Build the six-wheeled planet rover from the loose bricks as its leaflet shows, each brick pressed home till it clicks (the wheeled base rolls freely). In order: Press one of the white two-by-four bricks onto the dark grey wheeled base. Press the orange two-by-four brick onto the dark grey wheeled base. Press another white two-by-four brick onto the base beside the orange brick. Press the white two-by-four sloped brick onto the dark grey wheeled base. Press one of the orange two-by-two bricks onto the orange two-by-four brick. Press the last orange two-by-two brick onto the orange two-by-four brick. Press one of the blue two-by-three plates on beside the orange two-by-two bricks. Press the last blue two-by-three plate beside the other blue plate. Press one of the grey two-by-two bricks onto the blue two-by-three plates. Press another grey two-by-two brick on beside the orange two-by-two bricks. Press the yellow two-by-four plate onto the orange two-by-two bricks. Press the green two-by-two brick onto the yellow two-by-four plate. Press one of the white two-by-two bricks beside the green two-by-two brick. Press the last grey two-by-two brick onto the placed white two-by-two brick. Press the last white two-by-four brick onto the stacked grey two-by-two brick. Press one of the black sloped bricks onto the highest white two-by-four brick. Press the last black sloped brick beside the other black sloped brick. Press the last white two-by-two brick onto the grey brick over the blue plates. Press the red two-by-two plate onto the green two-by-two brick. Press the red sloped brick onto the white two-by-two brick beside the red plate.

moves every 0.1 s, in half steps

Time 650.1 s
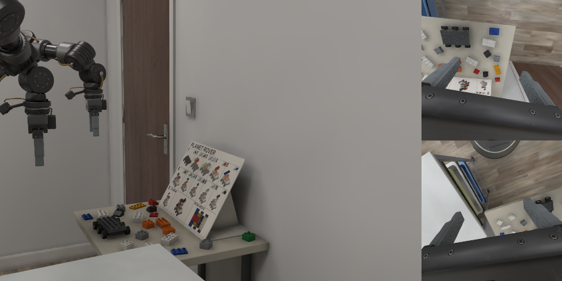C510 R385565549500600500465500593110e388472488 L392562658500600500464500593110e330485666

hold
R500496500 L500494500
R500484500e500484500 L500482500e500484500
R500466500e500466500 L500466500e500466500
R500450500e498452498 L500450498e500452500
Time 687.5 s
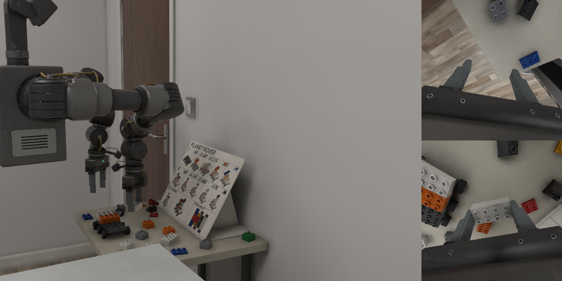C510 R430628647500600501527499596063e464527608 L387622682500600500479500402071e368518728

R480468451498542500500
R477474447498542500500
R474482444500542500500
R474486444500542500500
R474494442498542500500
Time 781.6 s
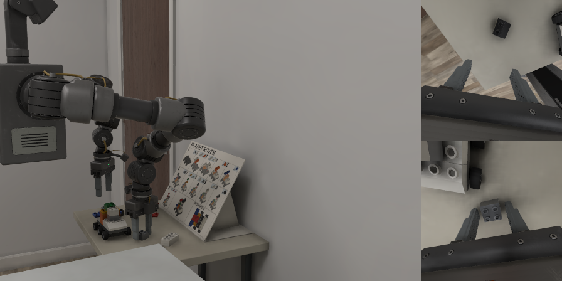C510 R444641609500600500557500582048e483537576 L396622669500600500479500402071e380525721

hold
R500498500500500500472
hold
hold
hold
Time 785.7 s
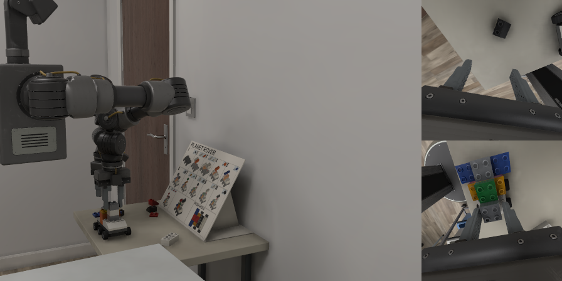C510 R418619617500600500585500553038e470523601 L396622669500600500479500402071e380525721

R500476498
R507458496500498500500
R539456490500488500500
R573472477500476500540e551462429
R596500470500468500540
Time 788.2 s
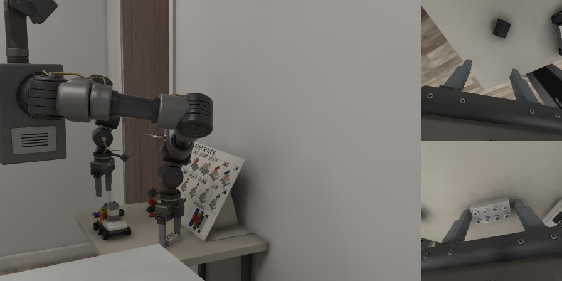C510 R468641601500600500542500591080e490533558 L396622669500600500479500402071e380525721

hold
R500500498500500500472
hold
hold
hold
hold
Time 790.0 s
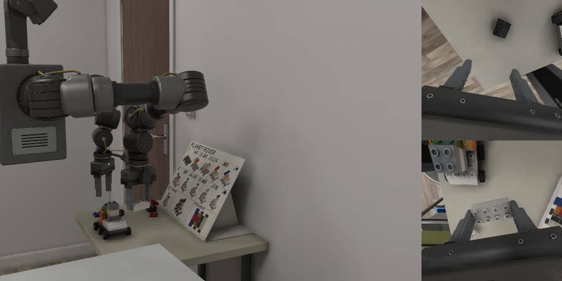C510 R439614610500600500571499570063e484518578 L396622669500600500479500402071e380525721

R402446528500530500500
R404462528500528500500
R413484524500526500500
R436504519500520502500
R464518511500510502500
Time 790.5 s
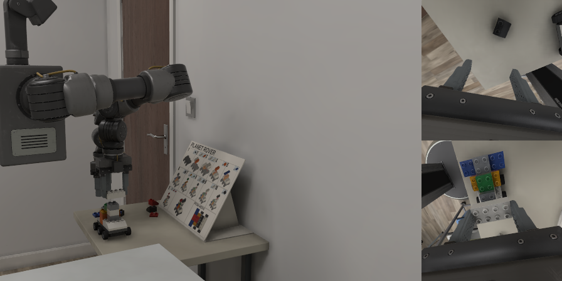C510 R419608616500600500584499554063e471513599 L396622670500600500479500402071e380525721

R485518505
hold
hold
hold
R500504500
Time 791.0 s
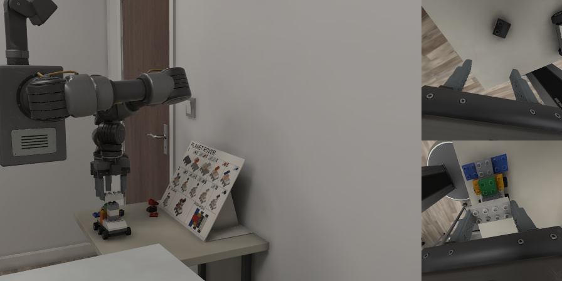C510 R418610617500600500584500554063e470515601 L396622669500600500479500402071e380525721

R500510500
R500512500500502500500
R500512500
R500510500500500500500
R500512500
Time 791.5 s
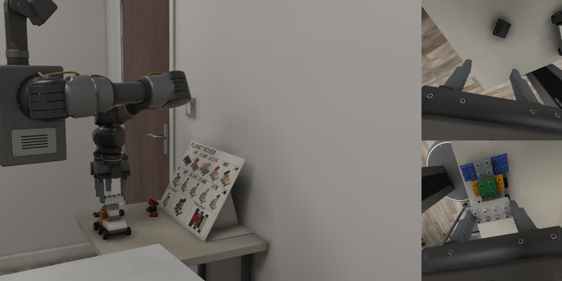C510 R418613617500600500585500553063e470518601 L396622669500600500479500402071e380525721

R500516500498500500500
R500524498496500501500
hold
R501520496
hold
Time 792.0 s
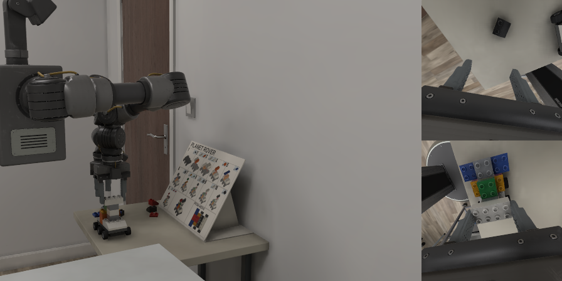C510 R418614617500600500585500553063e470519601 L396622669501600500479500402071e380525721

hold
hold
hold
R502510498500500500500
R502502498500500500510 L506502499500500502477
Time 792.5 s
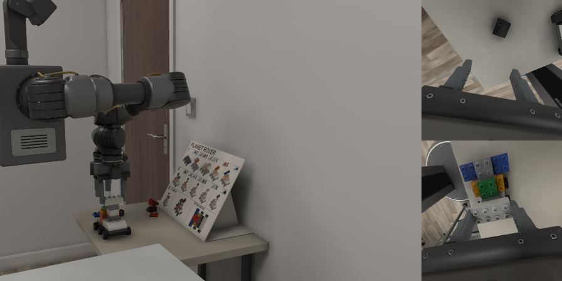C510 R418614617500600500585500553063e470519601 L396622669500600500479500402071e380525721

R500500498500500500508 L523512493500504500500
R500498500 L544524487500510500500
R500478500 L559540480500514500500
R505460493 L565548479500516500500
R523464463e522460469 L551548481500514500500
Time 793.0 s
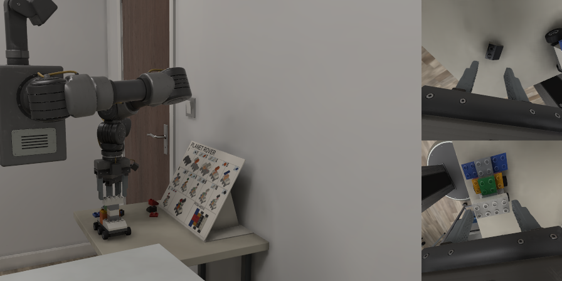C510 R418609616500600500585500553071e470515601 L408630665500600500469500405048e386531715

R543486432e547480439 L534536489500510500500
R557510411 L517522494
R561528406
R559536407
R555540409
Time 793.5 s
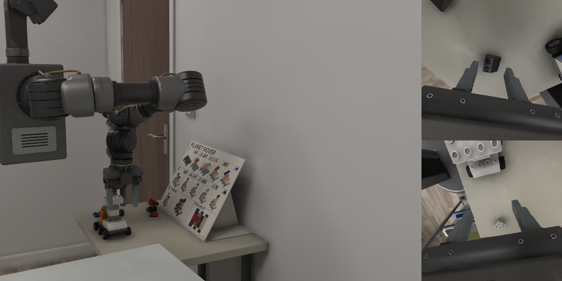C510 R432613594500600500585500553071e483518581 L411634664499600500466500406048e389534711

R554542412
R554544414e539544368
R554546416e527540362
R550546425e517538364
R539538441e508532386
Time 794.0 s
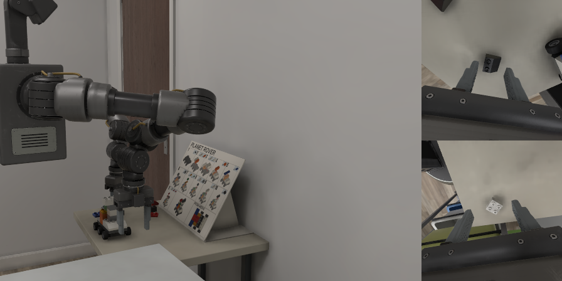C510 R445624574500600500585500553071e491529548 L411634664500600500466500406048e389534711

R526528458e500520420
R512516479
hold
hold
hold
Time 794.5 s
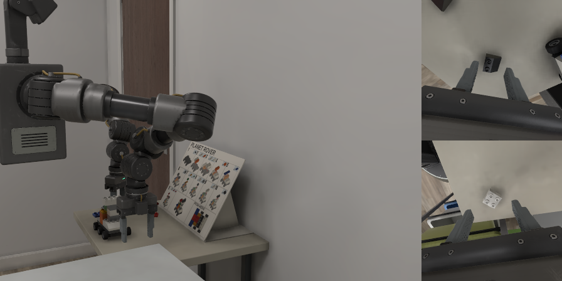C510 R447627570500600500585500553071e491532537 L411634664500600500466500406048e389534711

hold
L500518498
L500534498
L498540500
L498530502
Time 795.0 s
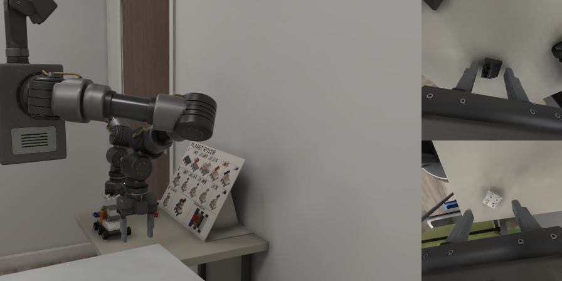C510 R447627570500600500585500553071e491532537 L411640664499600500466500406048e388538711

L498516500
hold
L500500500
L500500500500500498472
hold
hold
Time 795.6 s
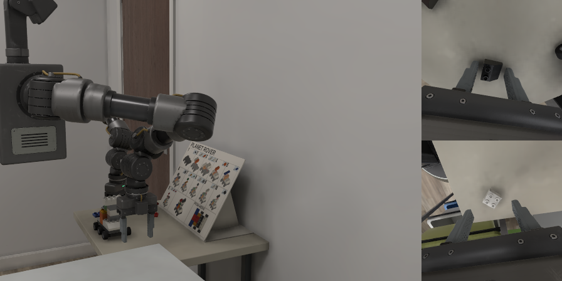C510 R447627570500600500585500553071e491532537 L411642664500600500466500406048e388540711

hold
hold
hold
hold
hold
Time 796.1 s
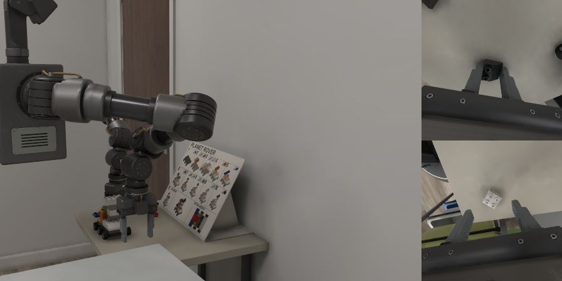C510 R447627570500600500585500553071e491532537 L411642664500600500466500406031e388540711

hold
hold
L500476492500492500500
L502452481500484500500e517462493
L505432462500472500500e529454480
L503426446500466502500
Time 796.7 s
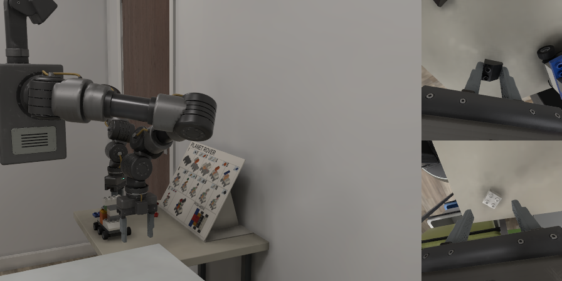C510 R447627570500600500585500553071e491532537 L412634661501600500476500403031e390534709

L505426436500462502500
L505428434500460500500
L506432429500460500500e549434441
Re500500500 L505434425500460500500e550428433
L505438424500460502500e545436430
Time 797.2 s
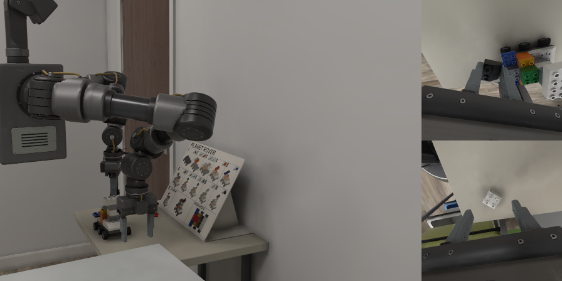C510 R447627570500600500585500553071e491532537 L413614642501600500514500401031e401520697

L504442420500460502500e540436425
L506446419500462500500e536438423
L506454417500462500500e532454424
L505470415498462500500e528480425
L506486419500464500500
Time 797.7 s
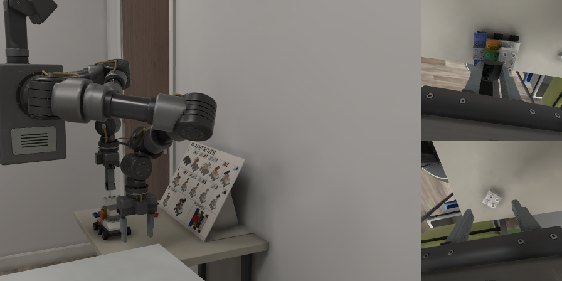C510 R447627570500600500585500553071e491532537 L414604621500600500545500411031e410508678

L504508440500476500500
L503518465500486500500
L502518487
hold
hold
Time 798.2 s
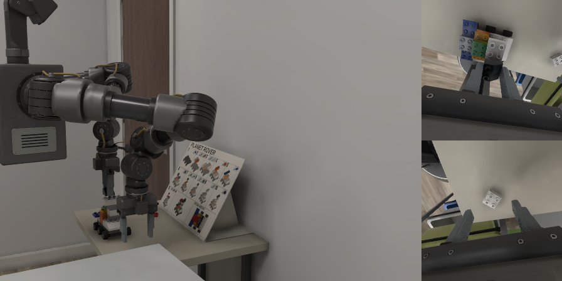C510 R447627570500600500585500553071e491532537 L415606615500600500553500415031e413511669

hold
L500500498
hold
hold
L498504500
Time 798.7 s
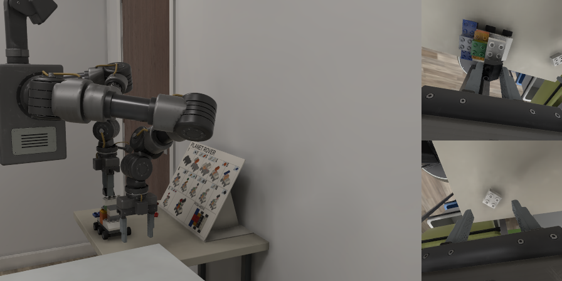C510 R447627570500600500585500553071e491532537 L415606615500600500553500415031e413511669

L498508498
L498512498
L498510498
L498510500
L500512500
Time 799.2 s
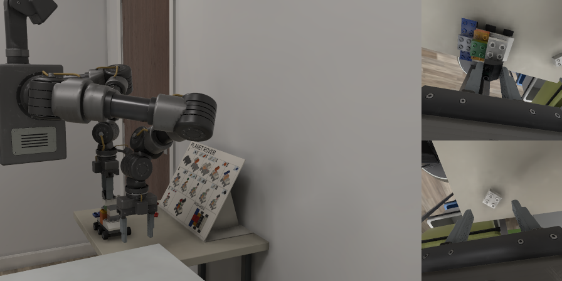C510 R447627570500600500585500553071e491532537 L414609614500600500553500415031e413513669

L500514502
L500518502498500502500
L500518502
hold
hold
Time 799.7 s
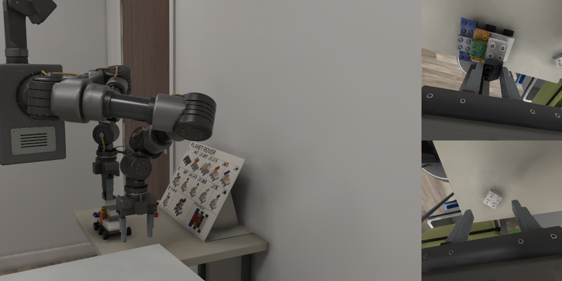C510 R447627570500600500585500553071e491532537 L414610614500600500553500415031e413514669

hold
L500508502500500500500
L498502502502500500510
L500500502502500500508
hold
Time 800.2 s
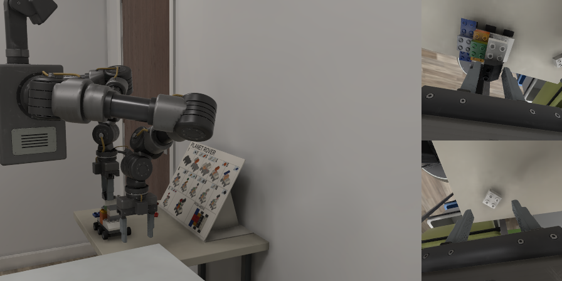C510 R447627570500600500585500553071e491532537 L414610614500600501553500415041e413514669

L500500500
L498496500
L498476500
L502452508
L516446540500500498500
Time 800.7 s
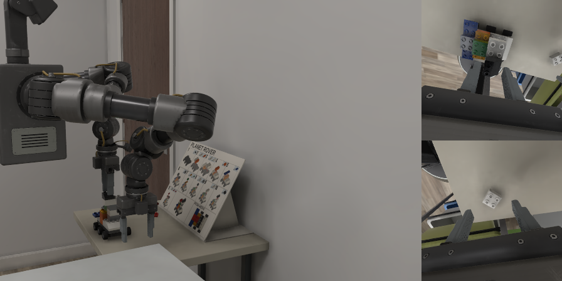C510 R447627570500600500585500553071e491532537 L414604615500600501553500415039e412511669

L530458576500498498509
L539480602502498498500
L541502612
L541522610502498498500
L542532608e464514573
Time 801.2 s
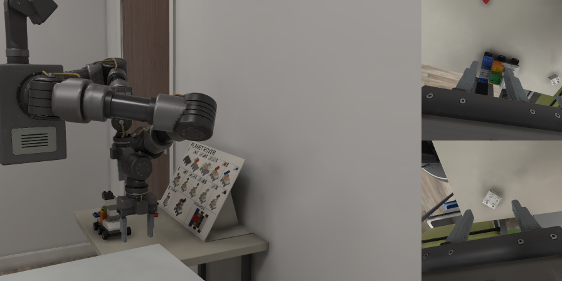C510 R447627570500600500585500553071e491532537 L425602640502600501554500416048e405507689

L541540604502498498500
L539546604
L539554602504498497500
L538558598503498495500
L535568593
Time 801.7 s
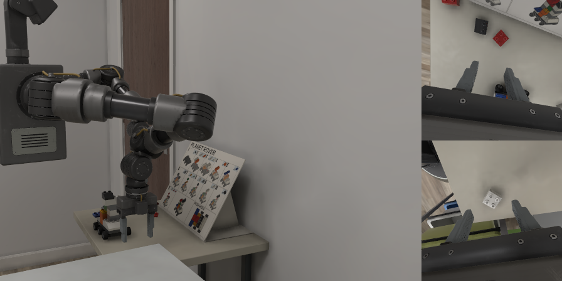C510 R447627570500600500585500553071e491532537 L435615665504600503555500417048e398514702

L534574585
L526578570502500498500
L521574555503498495500
L513560534e500536498
L507540517
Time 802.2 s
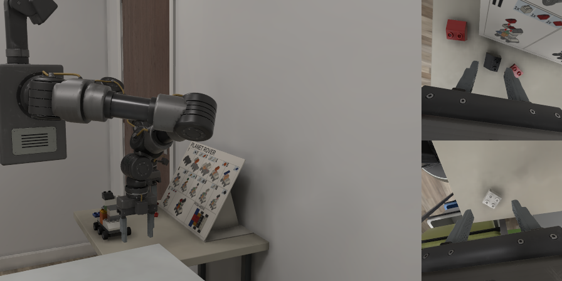C510 R447627570500600500585500553071e491532537 L440632680505600504556500417048e395527705

L505520503
hold
hold
hold
L498516498500502500500
L498534498
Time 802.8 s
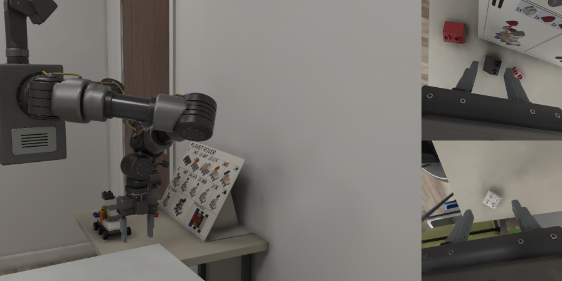C510 R447627570500600500585500553071e491532537 L441635680506600504556500417048e396529704

L497540496
L502530498
L500516500
hold
hold
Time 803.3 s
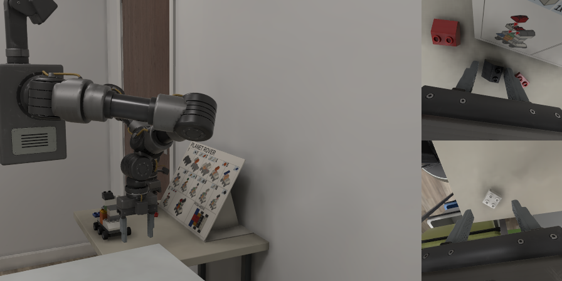C510 R447627570500600500585500553071e491532537 L441641680506600504555500417048e396534703

L500500500500500500472
L500500500
hold
hold
hold
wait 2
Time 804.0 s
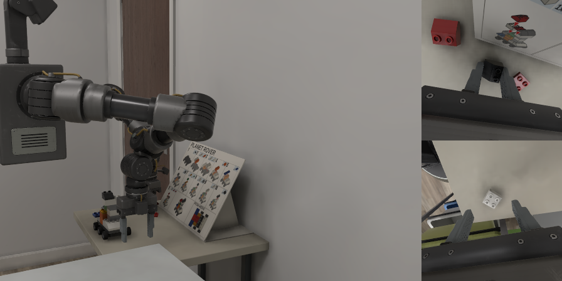C510 R447627570500600500585500553071e491532537 L441641680506600504555500417031e396534703

hold
L499488494500510500500
L498478488500522500500
L494472481500534500500
L493474477500538500500
L493478475498540500500
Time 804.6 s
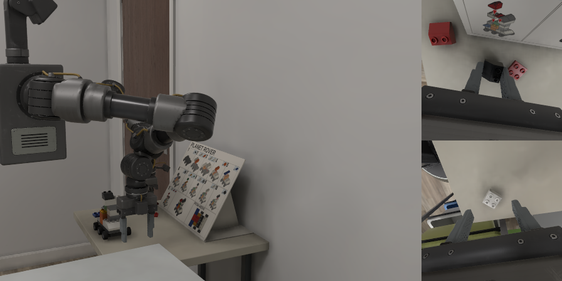C510 R447627570500600500585500553071e491532537 L440637677507600503538500407031e396529703

L493480475498542500500
L493480475500542500500
L493480475500542500500e502492500
L493478475500540500500e498492502
L491480475500540500500
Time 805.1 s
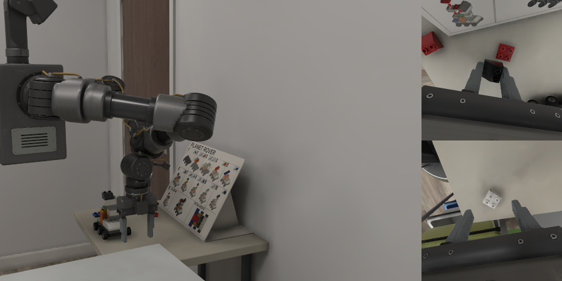C510 R447627570500600500585500553071e491532537 L438632670507600500503500400031e397525703

L492480473500542500500
L492482473500542500500
L492480473500540500500
L492480473500540500500
L491482473498542500500
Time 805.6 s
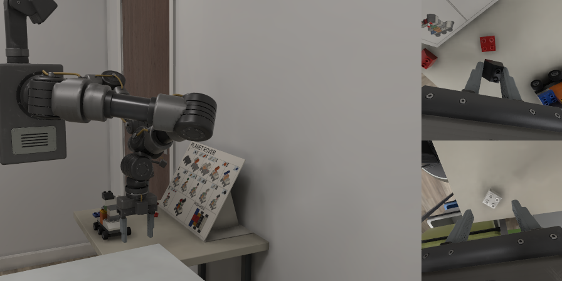C510 R447627570500600500585500553071e491532537 L436627664507600498468500405031e398520701

L491482473498542500500
L493482475500540500500
L492482473500540500500
L492482473500542500500
L491482473500542500500
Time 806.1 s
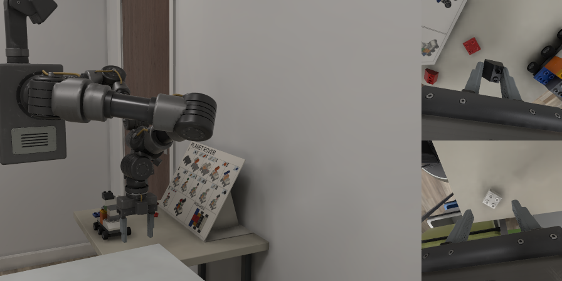C510 R447627570500600500585500553071e491532537 L434622657506600495437500423031e400515699

L491482473500542500500
L491482473500540500500e510472480
L492482473500540502500e510472480
L492482473500542502500e509476482
L492482473500542500500e507480484
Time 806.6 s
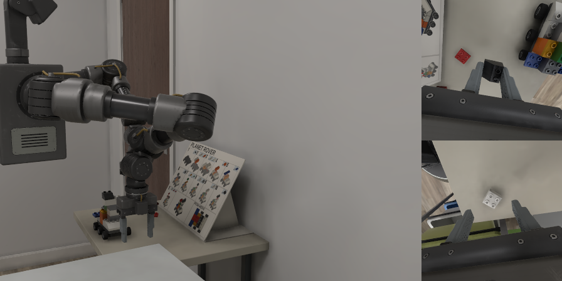C510 R447627570500600500585500553071e491532537 L432618650503600494413500450031e402509694

L490482471500540500500e508478480
L491482473500540500500e508478480
L491482473500540500500e508478478
L492482473498542500500
L490484471500542500500
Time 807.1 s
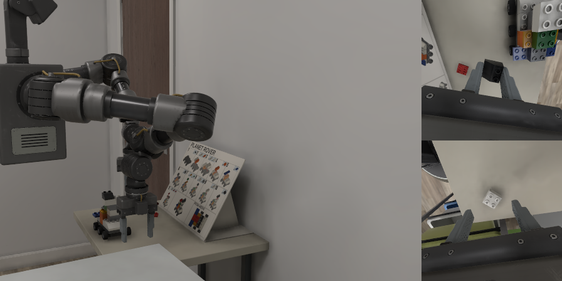C510 R447627570500600500585500553071e491532537 L430614644501600493401500484031e404504689

L491484473500540500500
L491484473500542500500
L492484473500540500500
L490484471500540500500
L490484471500540500500
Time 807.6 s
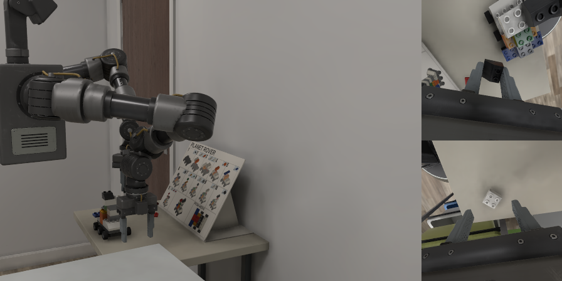C510 R447627570500600500585500553071e491532537 L427610637499600493402500519031e406499683

L491484473500542500500
L491484473500542502500
L491484473500542502500e507498482
L492484471498542500500e505502487
L490488471498540500500
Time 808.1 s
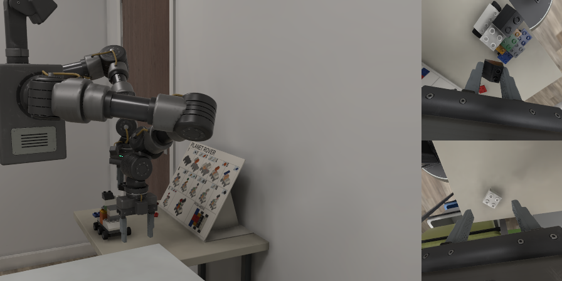C510 R447627570500600500585500553071e491532537 L425606631496600494413500550031e407497678

L491486473500540500500
L491488473500540500500
L490488471500542500500
L490490469500540500500
L490492469500532500500
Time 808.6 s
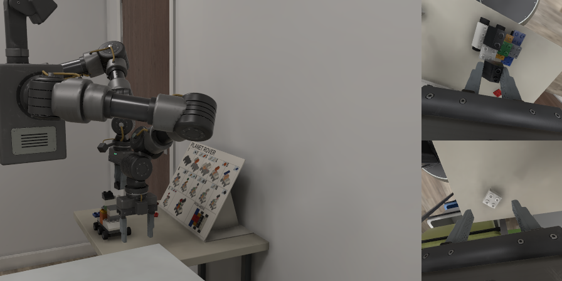C510 R447627570500600500585500553071e491532537 L423603623494600496439500579031e408493670

L490496469500520500500
L494500481500510500500
hold
L500500500
hold
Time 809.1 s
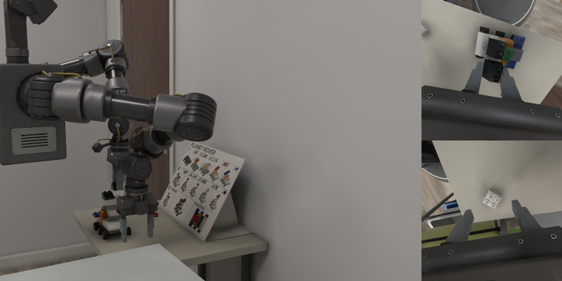C510 R447627570500600500585500553071e491532537 L421602619494600496447500585031e409493667

hold
L500510500
L500520498
L498526498
L498522498e507528505
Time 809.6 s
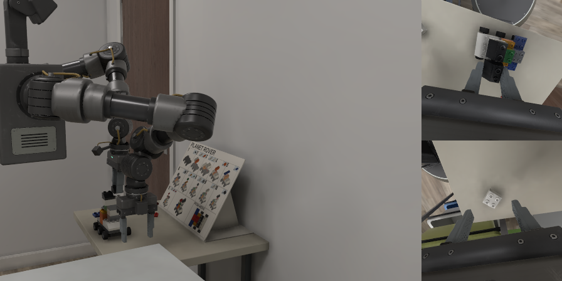C510 R447627570500600500585500553071e491532537 L421606619494600496447500585031e410496666

L498516500e505530513
L498512500e504528509
L500510500e503518505
L500512500
L500514500
